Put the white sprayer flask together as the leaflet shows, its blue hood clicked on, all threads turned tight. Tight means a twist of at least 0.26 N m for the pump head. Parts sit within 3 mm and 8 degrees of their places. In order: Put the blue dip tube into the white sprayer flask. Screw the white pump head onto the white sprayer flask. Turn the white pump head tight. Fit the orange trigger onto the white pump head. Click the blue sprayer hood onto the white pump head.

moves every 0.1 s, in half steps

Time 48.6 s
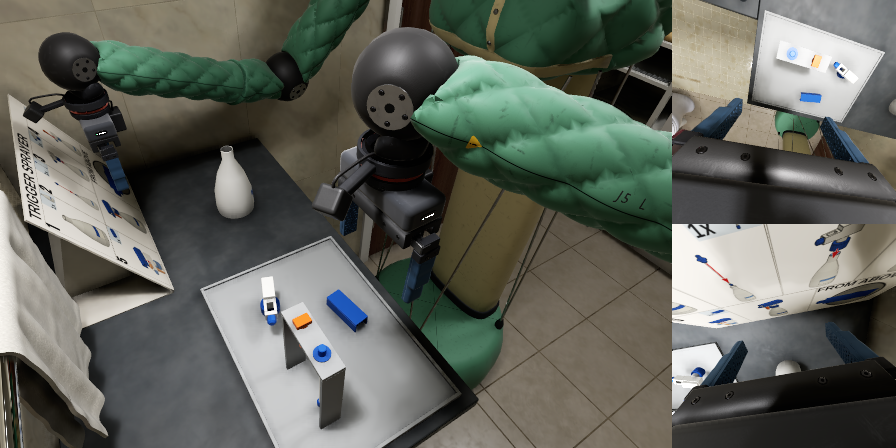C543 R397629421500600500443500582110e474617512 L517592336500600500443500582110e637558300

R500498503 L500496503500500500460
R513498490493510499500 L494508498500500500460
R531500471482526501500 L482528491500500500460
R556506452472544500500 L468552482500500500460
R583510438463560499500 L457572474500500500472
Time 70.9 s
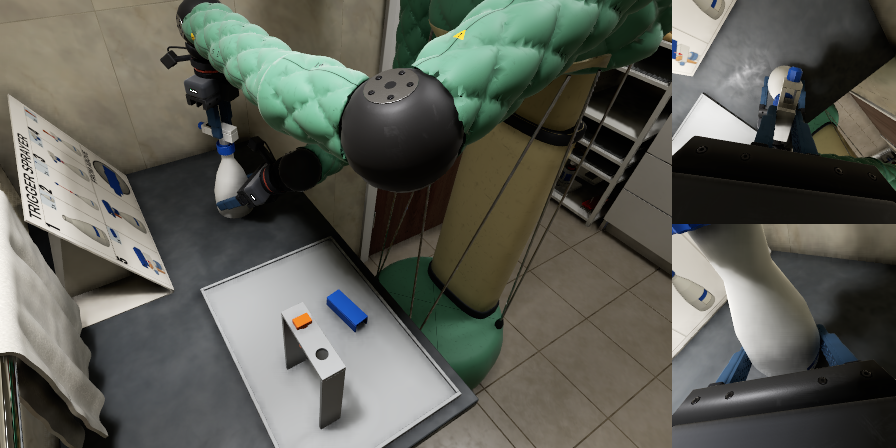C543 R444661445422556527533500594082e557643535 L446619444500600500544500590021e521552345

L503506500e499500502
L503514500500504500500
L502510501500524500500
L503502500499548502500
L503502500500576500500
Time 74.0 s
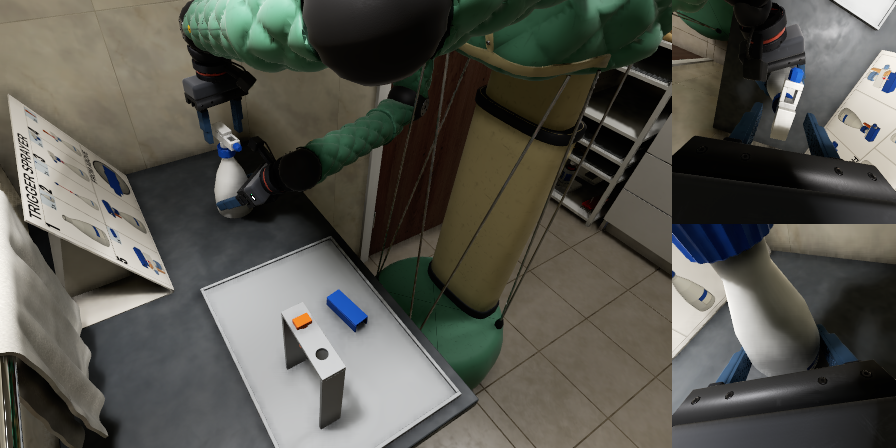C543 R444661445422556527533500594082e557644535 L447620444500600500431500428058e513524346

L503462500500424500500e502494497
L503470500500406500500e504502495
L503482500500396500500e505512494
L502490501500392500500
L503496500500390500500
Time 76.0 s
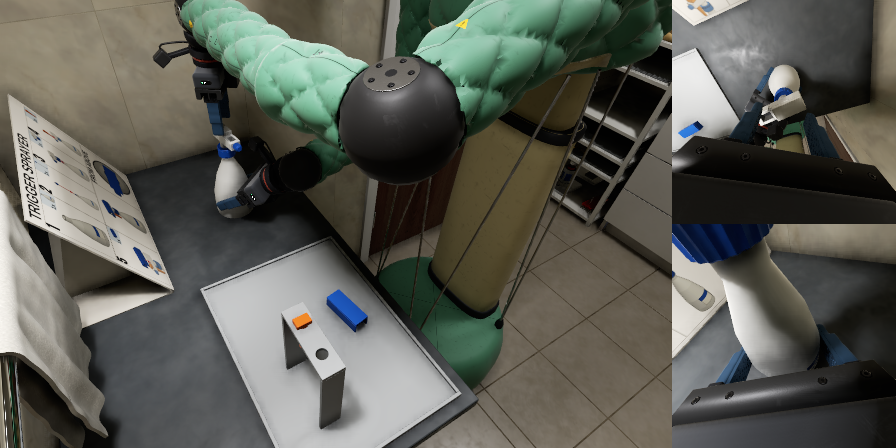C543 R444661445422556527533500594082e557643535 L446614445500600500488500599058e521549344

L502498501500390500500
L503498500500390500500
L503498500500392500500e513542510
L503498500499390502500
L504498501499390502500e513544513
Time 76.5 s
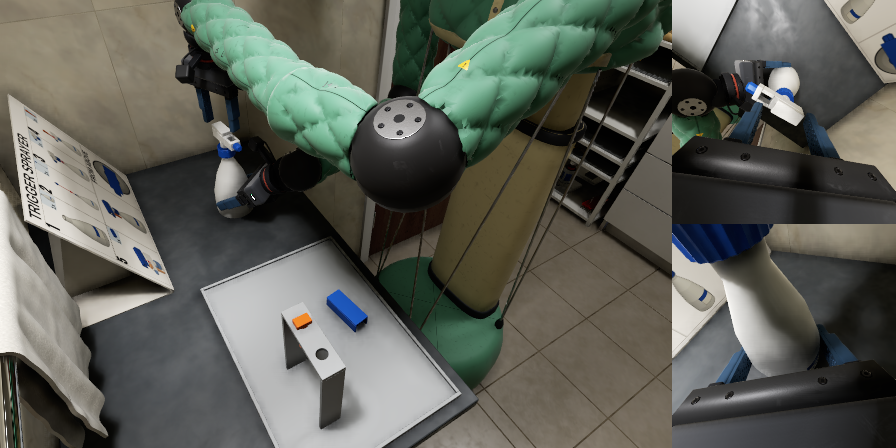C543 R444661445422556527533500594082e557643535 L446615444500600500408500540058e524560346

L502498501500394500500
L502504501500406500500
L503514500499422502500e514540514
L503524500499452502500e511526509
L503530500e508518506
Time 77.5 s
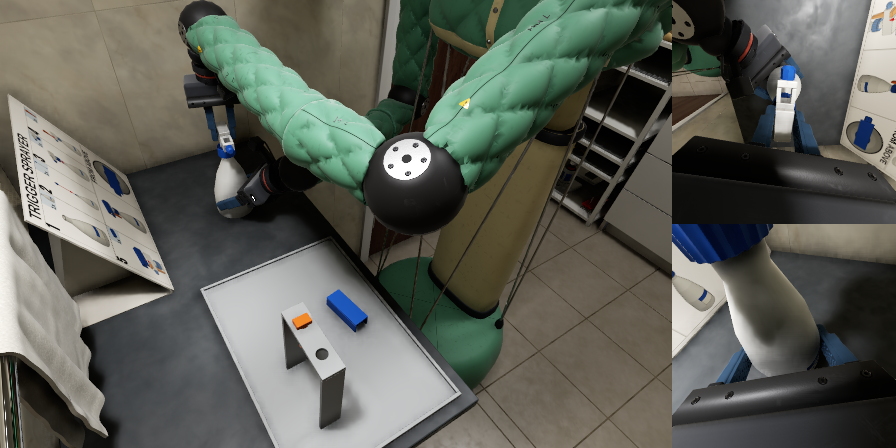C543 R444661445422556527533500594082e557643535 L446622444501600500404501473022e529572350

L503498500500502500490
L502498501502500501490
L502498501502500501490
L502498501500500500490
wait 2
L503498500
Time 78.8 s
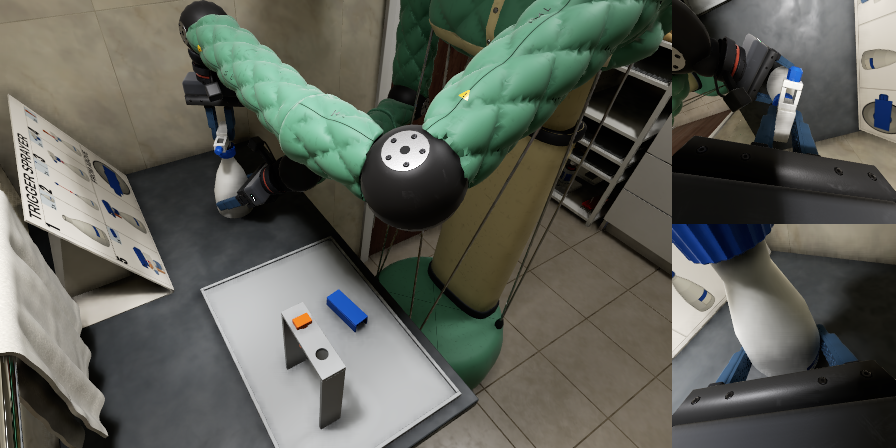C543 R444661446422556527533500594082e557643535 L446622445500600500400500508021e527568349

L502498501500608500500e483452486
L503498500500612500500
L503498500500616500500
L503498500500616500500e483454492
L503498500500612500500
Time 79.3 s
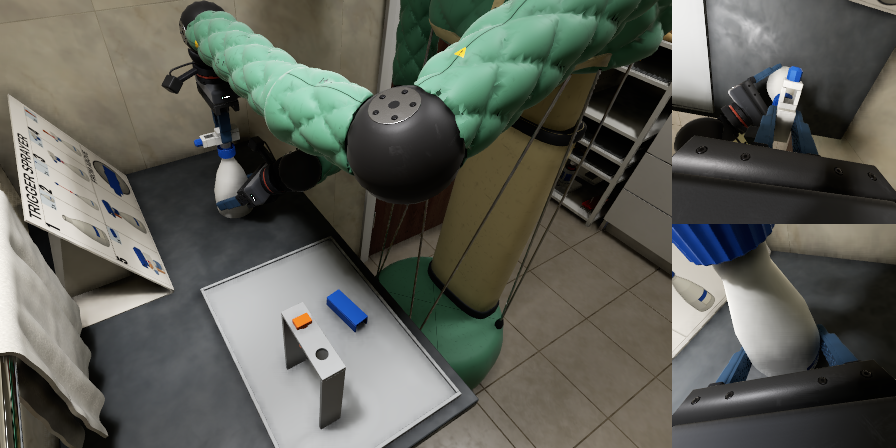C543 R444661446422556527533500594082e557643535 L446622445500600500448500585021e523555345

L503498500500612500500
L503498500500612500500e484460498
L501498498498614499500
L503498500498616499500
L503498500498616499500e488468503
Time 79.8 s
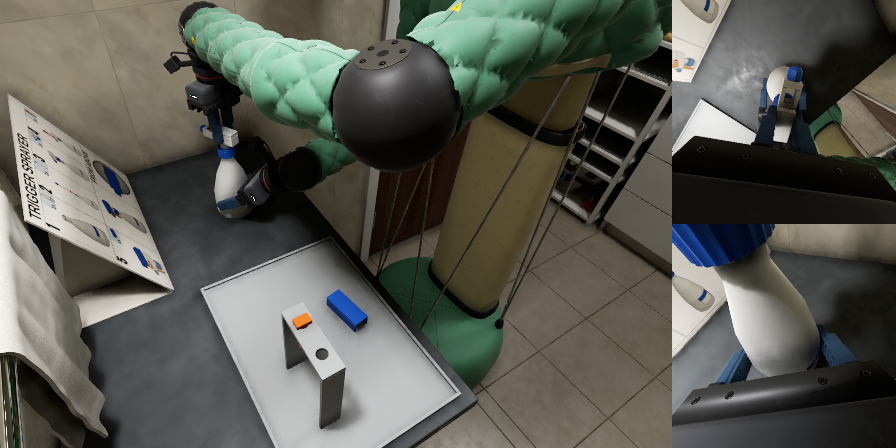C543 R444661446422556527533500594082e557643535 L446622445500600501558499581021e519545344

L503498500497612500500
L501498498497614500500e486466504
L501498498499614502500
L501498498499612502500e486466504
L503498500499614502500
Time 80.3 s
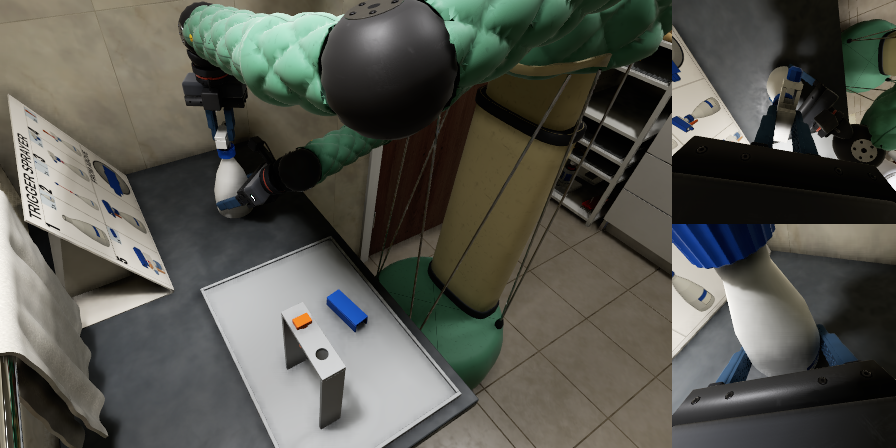C543 R444661446422556527533500594082e557643535 L446622445500600501599500489021e516535345

L501498498499610502500
L501498498499610502500
L501498498499608502500e491472505
L501498498499608502500
L503498500499608502500
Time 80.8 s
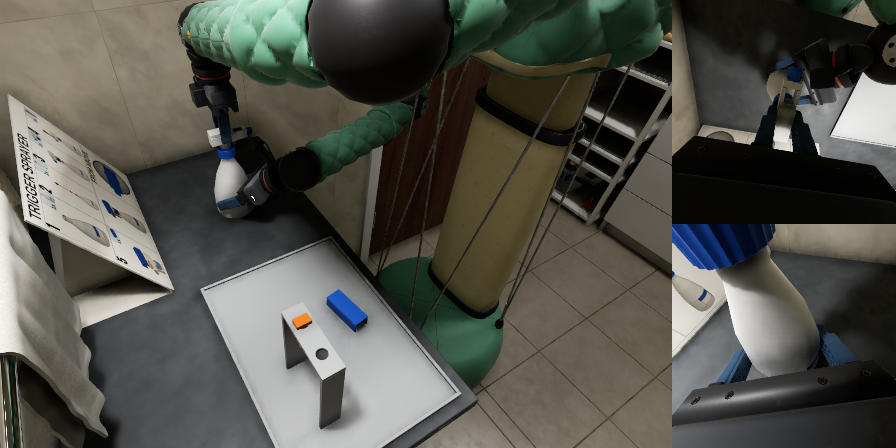C543 R444661446422556527533500594082e557643535 L446622445501600501542500409021e513528346

L503498500499608502500e492482507
L501498498499610502500
L501498498499600502500
L501498498499586502500e495484503
L501498498500564503500
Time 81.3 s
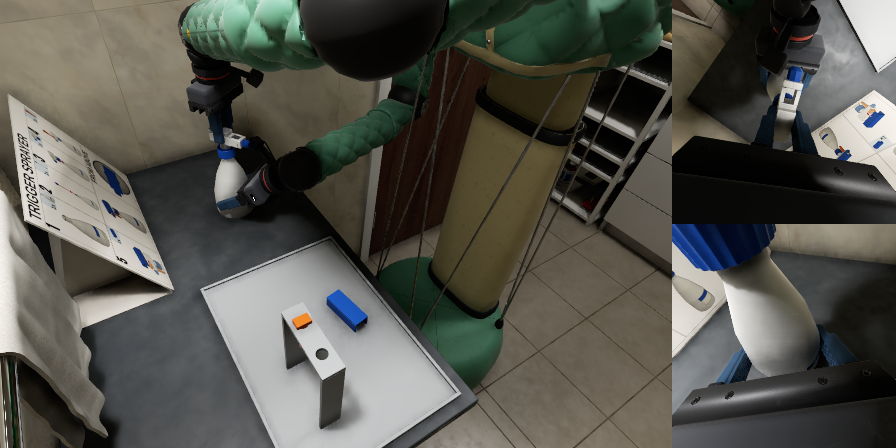C543 R444661446422556527533500594082e557643535 L446623445501600500459501409021e512523347

L503498500500544503500
L503498500499526502500
hold
hold
L501498498500504503529
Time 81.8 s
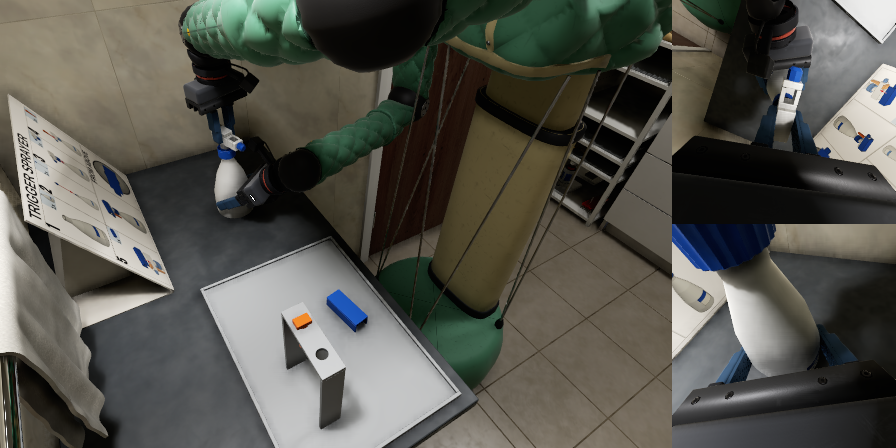C543 R444661446422556528534500594082e557644534 L447623445501600500436500423021e511522347

hold
hold
L502496501500502500500
hold
hold
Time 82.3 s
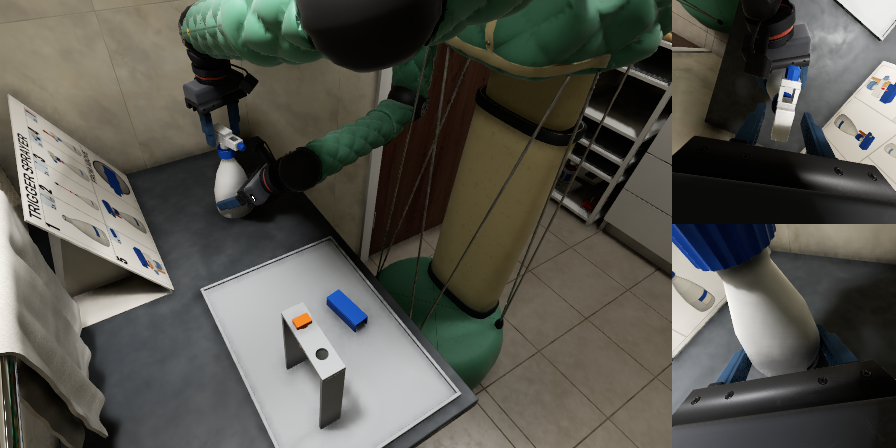C543 R444661446422556527533500594082e557644535 L446623445500600500434500425050e511522347

L505470497500498500500
L509440489500492500500
L520418462499476502500e526454462
Re491498495 L534416435500456500500e545448437
Re488504496 L544426407500432500500e566458420
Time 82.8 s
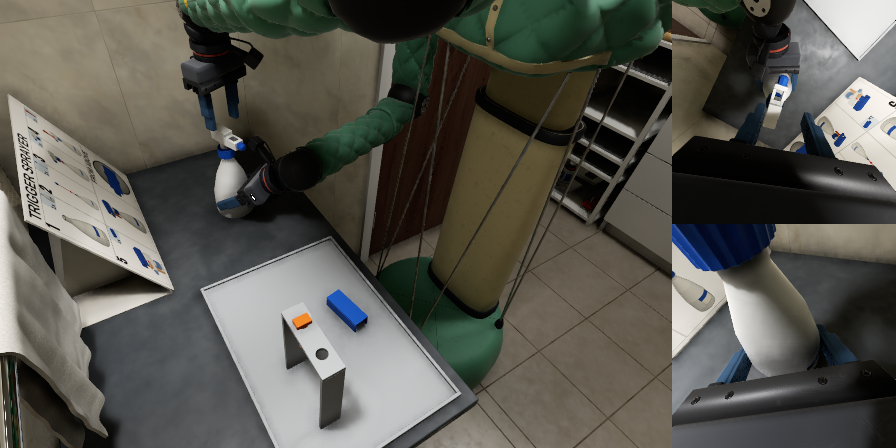C543 R444661446422556527533500594082e557642535 L450608437500600500449500414050e517512339

L553444389500412500500e582472410
L555458380500404500500e592478410
L557472377501404498500e601492412
L557482377501404498500e602496420
L558490380498406499500e607496424
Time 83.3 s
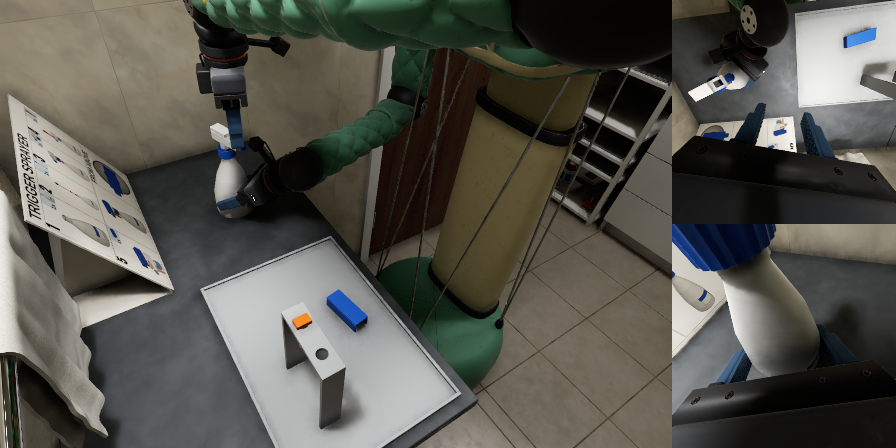C543 R444661445422556527533500594082e557643536 L464598405500600500532501405050e543506315

L557492377498404499500e608498432
L557498377500404500500e615506436
L555500380500406500500e613508444
L556504381500406497500e609510454
L556510378500404497500e609514459
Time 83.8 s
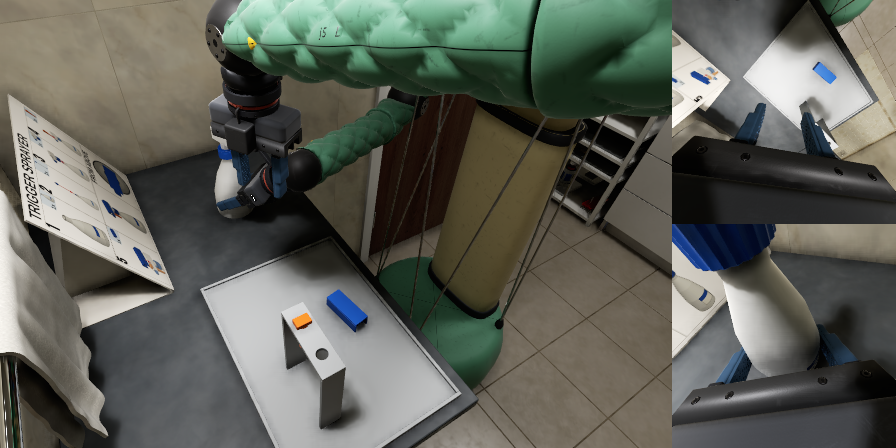C543 R444661445422556527533500594082e557643535 L480598371500600501594500467050e575506298

L552518383498406499500e603516467
L554534384498406499500e598520473
L549544393498412499500
L540560414498432499500
L527570440499456502500
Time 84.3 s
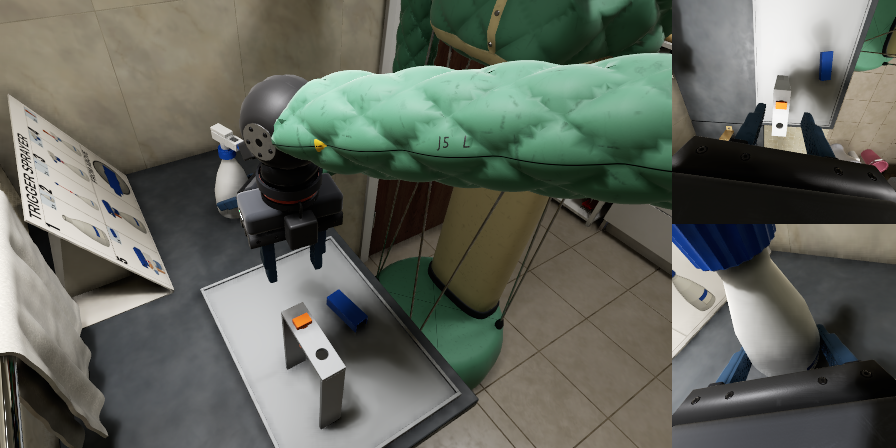C543 R444661445422556527533500594082e556644535 L492607344500600500591500540050e600512292

L514564473499480502500
L506548489498492499500e493522502
L500524500e488512503
L500504503e494502501
hold
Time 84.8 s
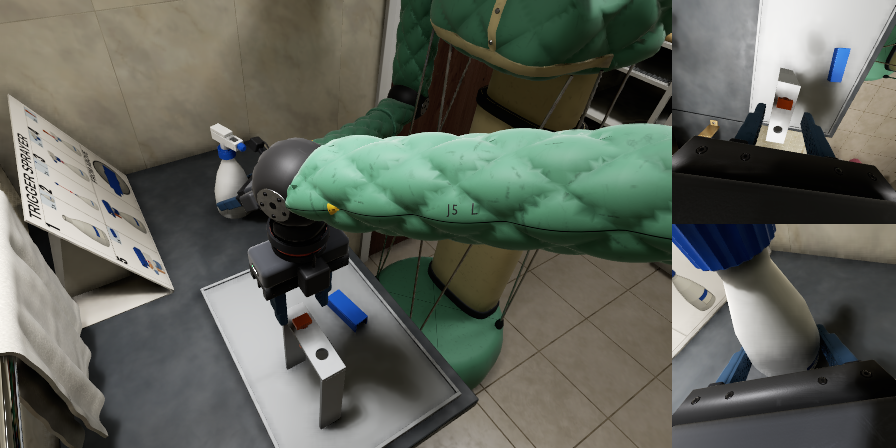C543 R444661445422556527533500594082e556643536 L495620337500600500585499553050e602517292

L500496503
hold
hold
L499496504
L498496506
hold
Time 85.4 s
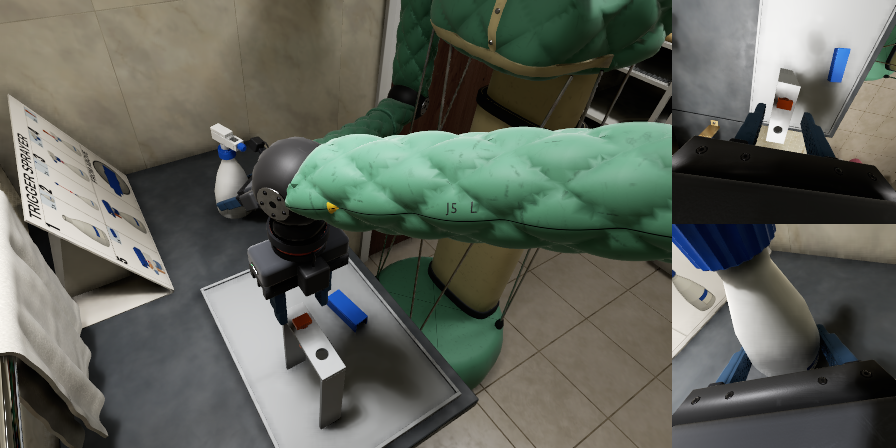C543 R444661445422556527533500594082e556643536 L494620338500600500585500553050e601517292

L499498504
hold
hold
L502510504
L502524504
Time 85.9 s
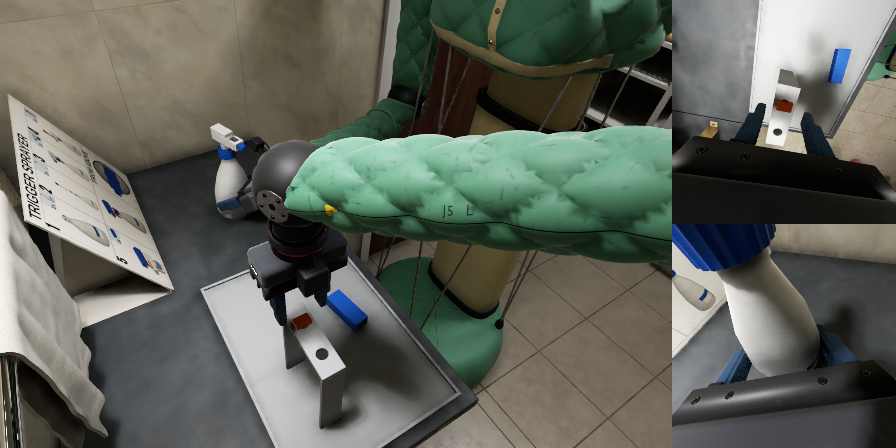C543 R444661445422556527533500594082e556643536 L494622338500600500585500553050e601517292

L502530504
L500528503
L502520504
L503510502
L502502501
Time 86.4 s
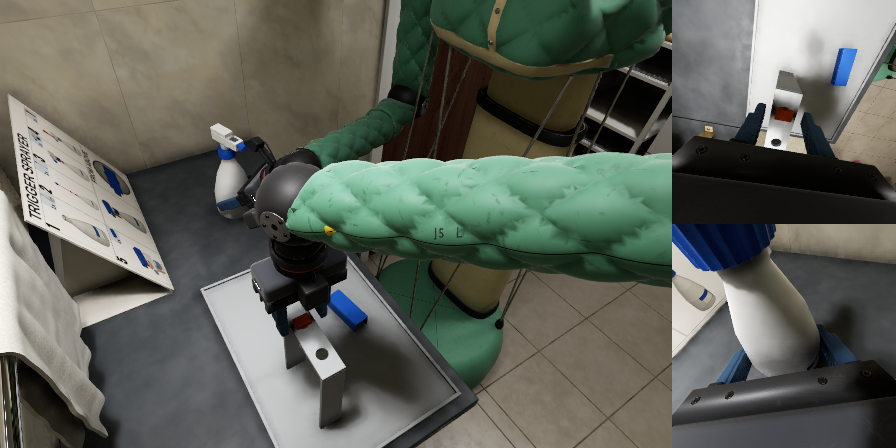C543 R444661445422556527533500594082e556643536 L495628338500600500585500553050e600521292

hold
hold
L500496503500498500460
L500496503500498500460
L500496503499500502460
L500496503499500502460
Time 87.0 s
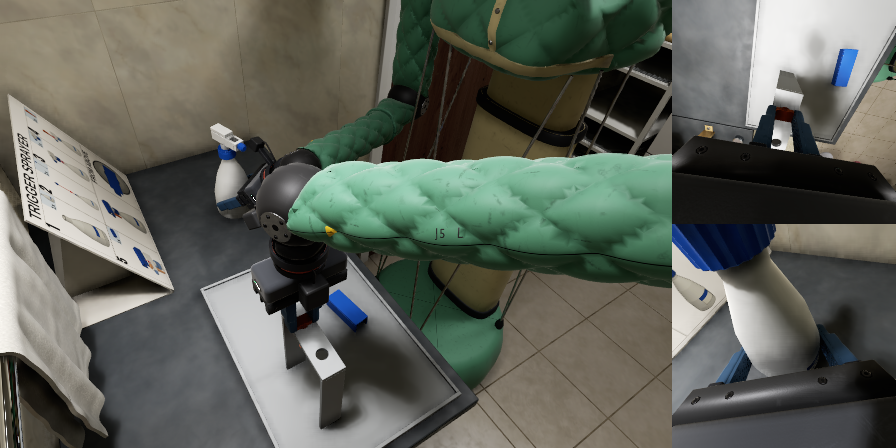C543 R444661445422556527533500594082e556643536 L494628338500600500584500554023e600521292

L500498503500500500476
hold
hold
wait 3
L500470503
L500438503e505472497
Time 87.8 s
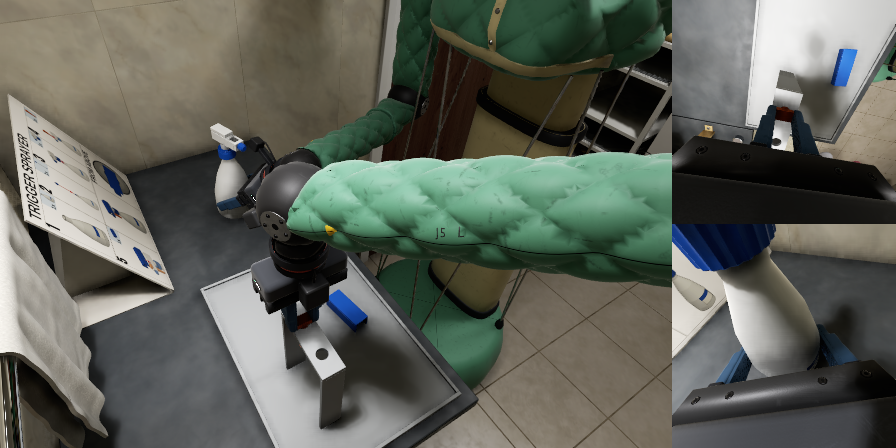C543 R444661445422556527533500594082e556643536 L494626338500600500584500554023e600520292

L502414504e508462496
L501404508e511460496
L494398523e498462499
L484402543499498502500e478462503
L471416574495494503500
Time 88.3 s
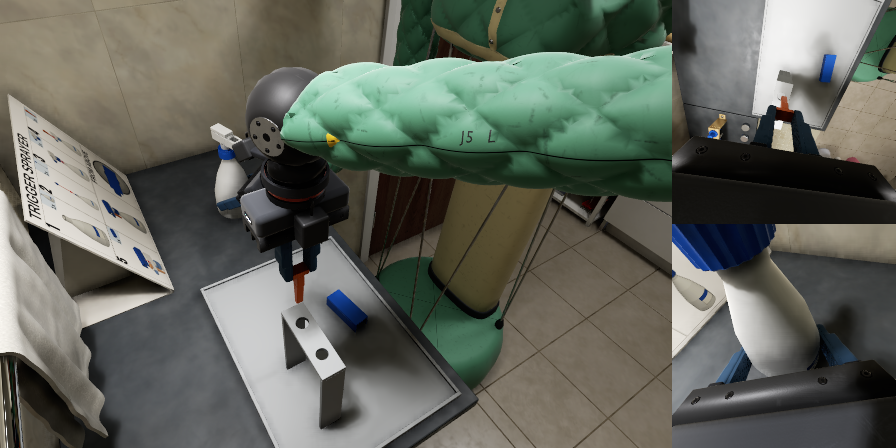C543 R444661445422556527533500594082e556643536 L493601342499600500584501554023e602509291

L464434599493490505500
L457448619492490507500e407484521
L455464620495490506500e400486526
L456474623495490506500e391494534
L456482626494490508500e386498540
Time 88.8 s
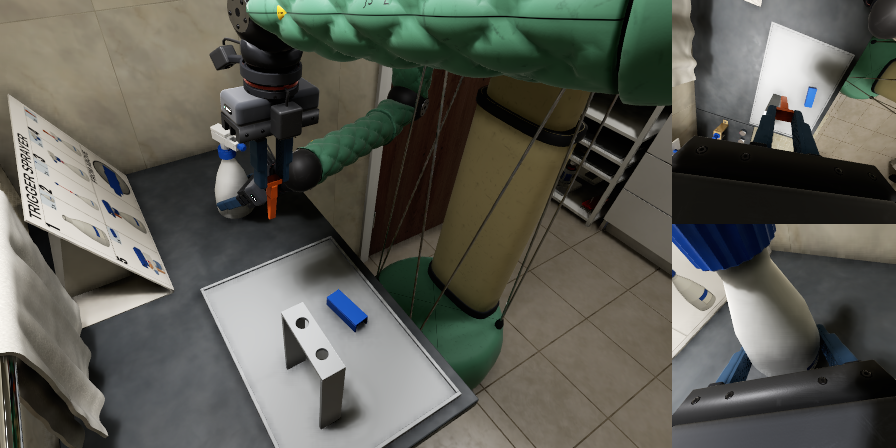C543 R444661445422556527533500594082e556644536 L483589368494600494579508561023e578504297

L455488628494490508500e378500551
Re496498492 L455492628494490508500
L455494628494490508500
L455496628494490508500e383510573
Re493502492 L453494626493490509500e384504581
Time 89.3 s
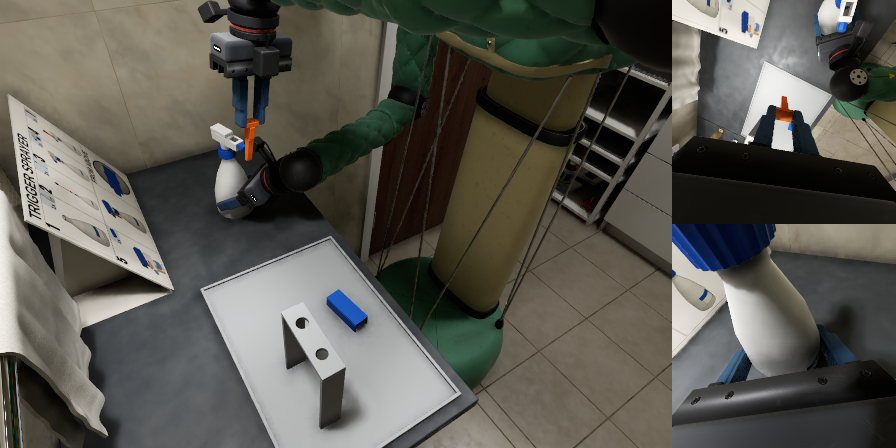C543 R444661445422556527533500594082e557645535 L470587402489598487572517567023e545504314

L456500623494492508500e390514586
Re493492492 L456506623495492509500e396516591
L458522620495492509500e402528594
L465534602497492508500e420536587
Re492500494 L476552575499496504500e445542566
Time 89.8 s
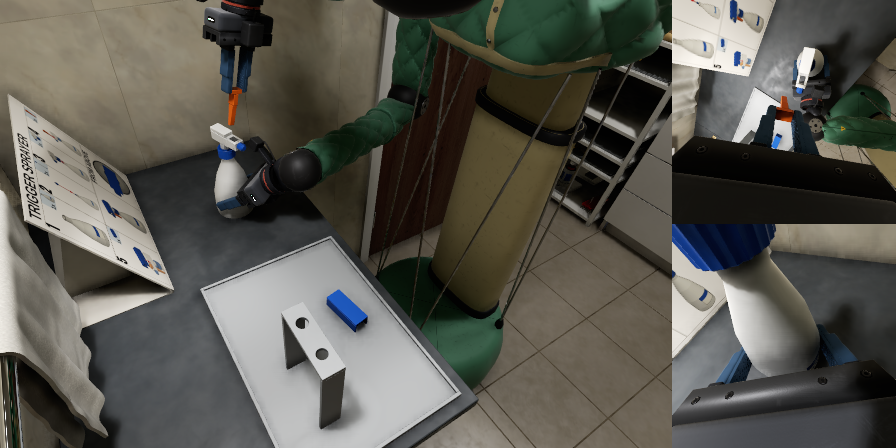C543 R444661445422556527533501594082e557642535 L457592437483596480564527572023e518508338

L489554540
L499546514500500503500
L502520501
hold
L503498500
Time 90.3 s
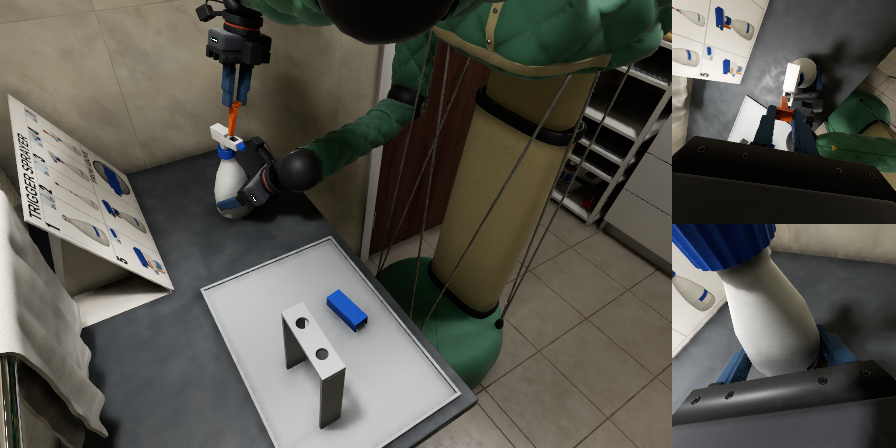C543 R444661445422556527533500594082e557643535 L455601442481596480563528573023e514515343

hold
hold
hold
L502498497
L504498495
L505496497
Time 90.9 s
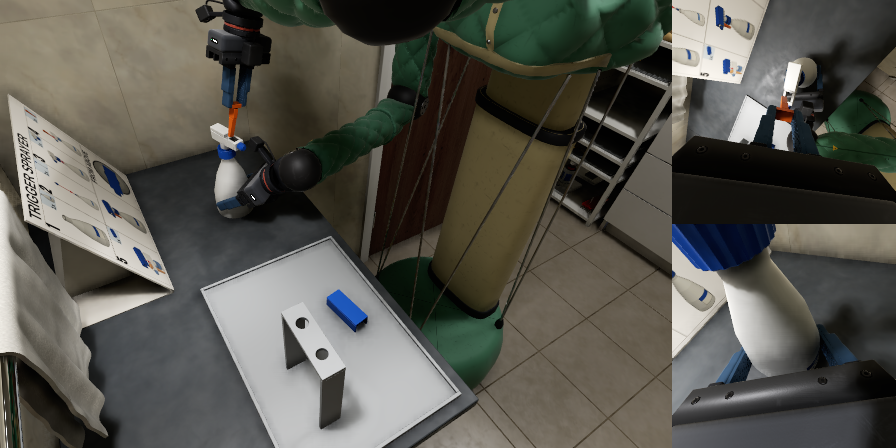C543 R444661445422556527533500594082e557643535 L455602442481596480563528572023e514515343

hold
hold
hold
L503504505500496500500
L504510508498492499500
L507510508
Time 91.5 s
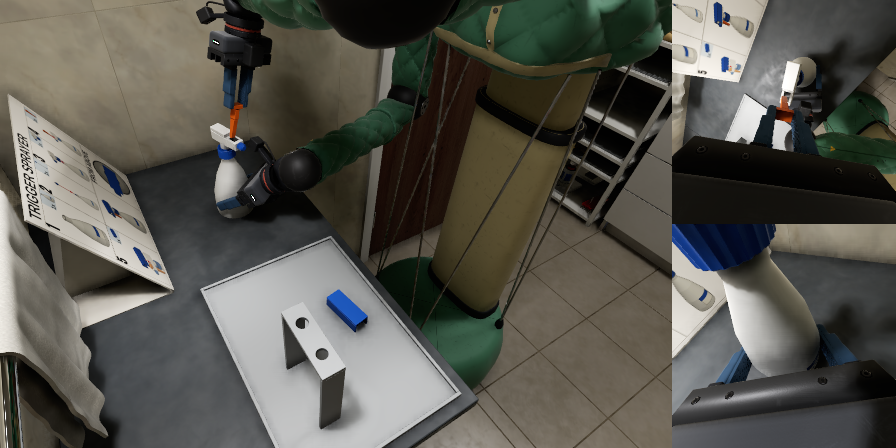C543 R444661445422556527533500594082e557643535 L455603442483596479561528574023e513516344

L506508505501498498500
L500506497511500493500
L493504489518500487500
L496502489517500488500
hold
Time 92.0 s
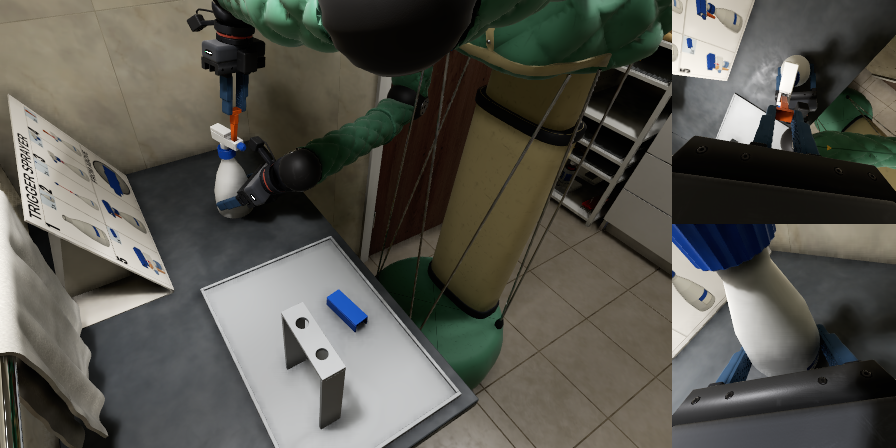C543 R444661445422556527533500594082e557643535 L454605442490599488562516577023e516521341

L503498500
hold
hold
hold
hold
L504498501
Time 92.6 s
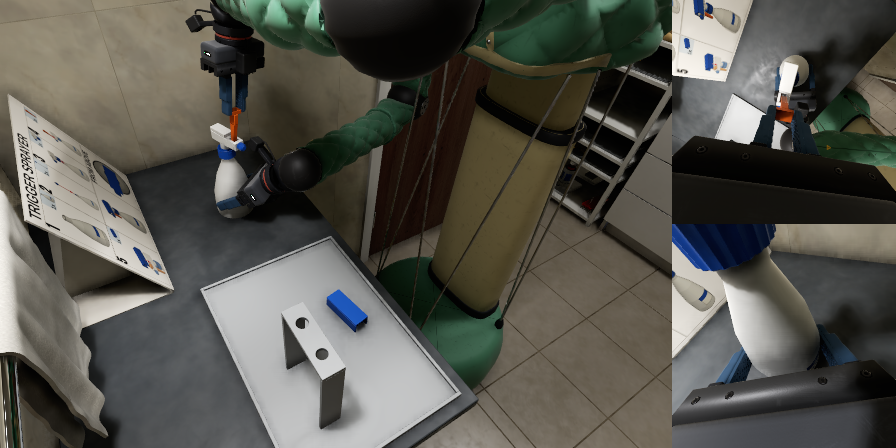C543 R444661445422556527533500594082e557643535 L454605442490599488562515577023e516521340

hold
hold
hold
L498506496509500492500
L495516491517500485500
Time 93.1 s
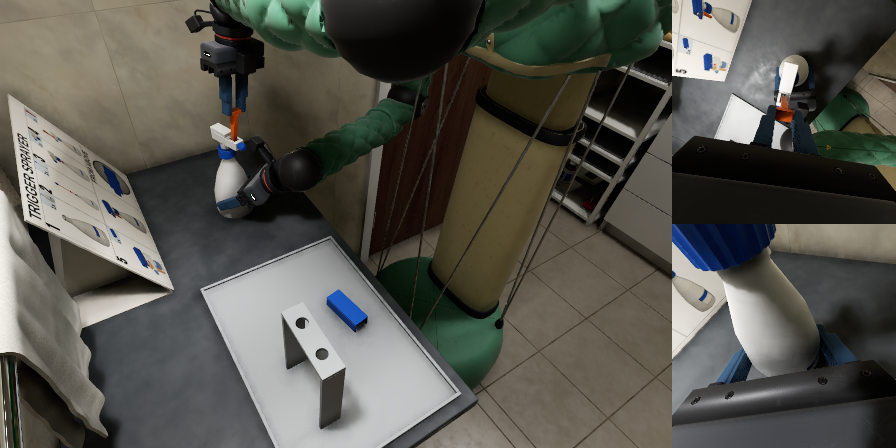C543 R444661445421556527533501594082e557643535 L454606441492599490563513577023e517522340

L495526491517500485500e516532487
L498530493513500490500
L500532497507500495500
L503532500
L502528501
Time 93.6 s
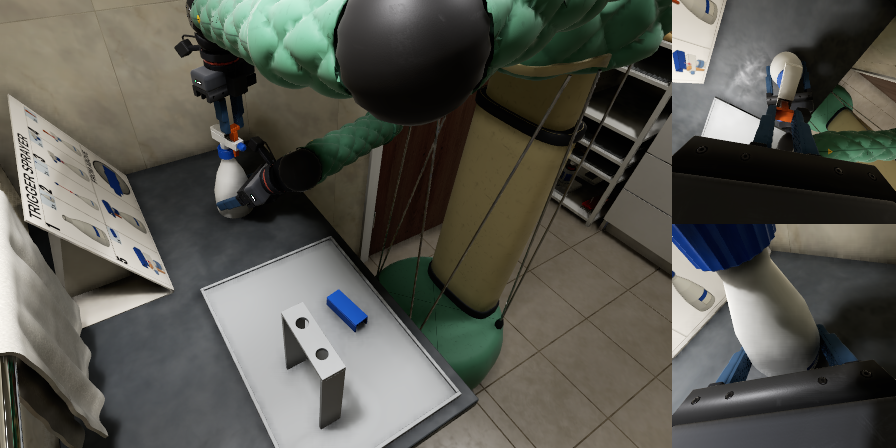C543 R444661445422556527533500594082e557643535 L453614440501600500563500578023e520529338

L502524501
L502514501
L503506500500500500527
L503502500
hold
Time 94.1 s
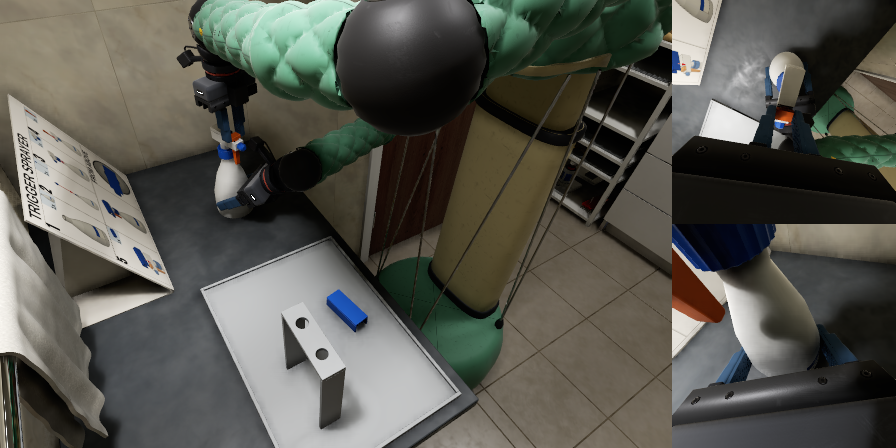C543 R444661445422556527533500594082e557643535 L453619440501600500563500578033e520532339

hold
hold
hold
L504468498
L509440492
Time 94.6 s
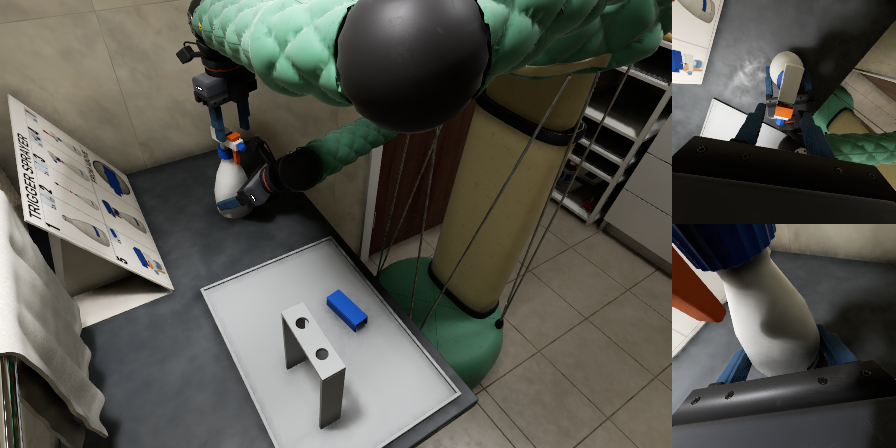C543 R444661445422556527533500594082e557643535 L453614439501600500563500578050e520531338

L526432470500502500500e524460463
L548442446500504500500e545460444
L571466421500504500500e571474424
L583496405500504500500e590494416
L588522399500506500500e600504416
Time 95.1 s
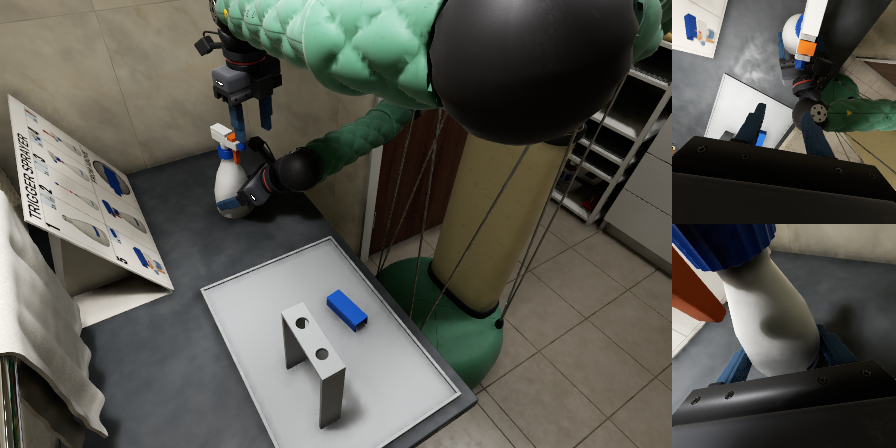C543 R444661445422556527533500594082e557643535 L469606421500600500566500575050e535523322

L586534402500506500500e600506426
L586544402500506500500e606512431
L582548407500506500500e608518438
L582554407498506499500e609518444
L579560410498506499500e604518453
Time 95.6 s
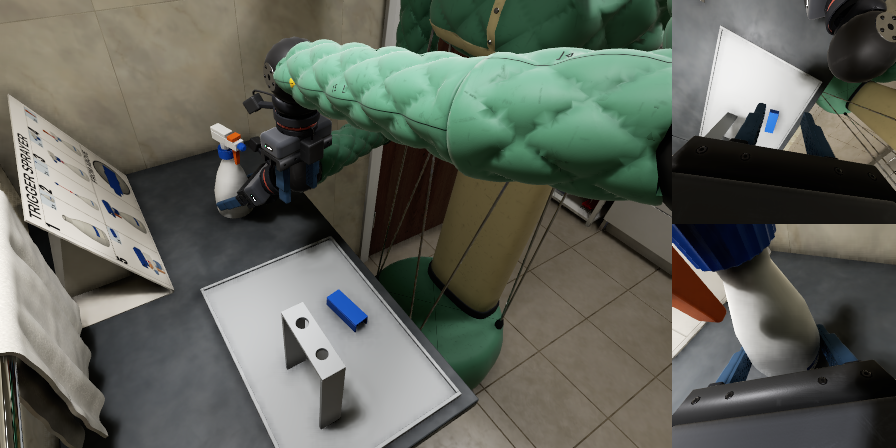C543 R444661445422556527533500594082e557643535 L489618397499600500570500572050e564525304

L579566414500506497500e601518460
L574572416500504500500e597518468
L565580424500504500500e588526476
L562590432500506500500e576534484
L547592448e551536494
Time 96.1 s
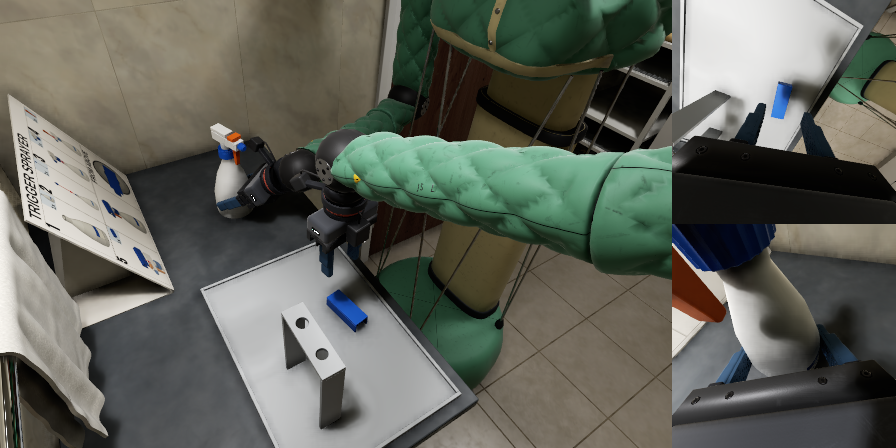C543 R444661445422556527533500594082e557643535 L510642374500600501574500568050e589531296

L533588465498502499500
L515570484
L507552495
L502524501499500502500
hold
